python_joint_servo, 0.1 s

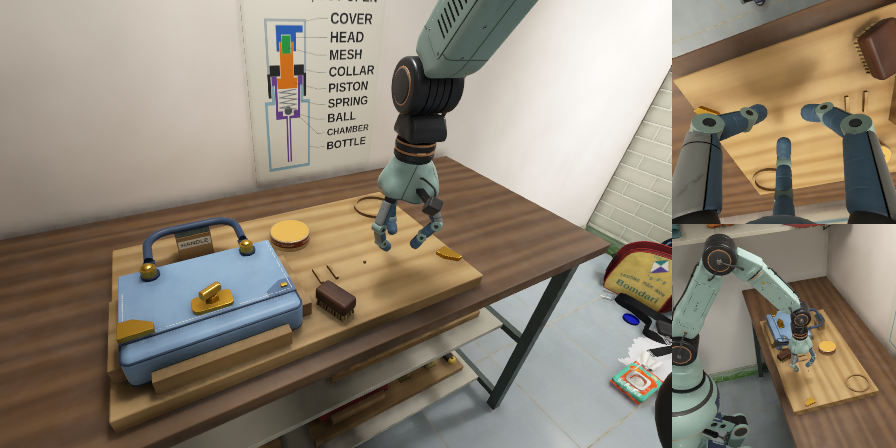R joints 8 14 117 3 39 -54, 394 -53 112, 0 1 -100, 72 69 1, 42, tips 0 -29 146, 25 15 146, -25 14 146. Torso joints 201. Base. Camera 12 278 462, 73 -40 -56, -45 -89 4
arm.servo_j([0.135, 0.250, 2.041, 0.054, 0.674, -0.942])
arm.gripper.move(0.042)
arm.move_thumb(0.000, -0.029, 0.146)
arm.move_index(0.025, 0.015, 0.146)
arm.move_middle(-0.025, 0.014, 0.146)
torso.move(0.201)
base.move(0.000, 0.000, 0.000)

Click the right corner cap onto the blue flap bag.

arm.servo_j([0.248, 0.286, 2.011, 0.074, 0.670, -1.392])
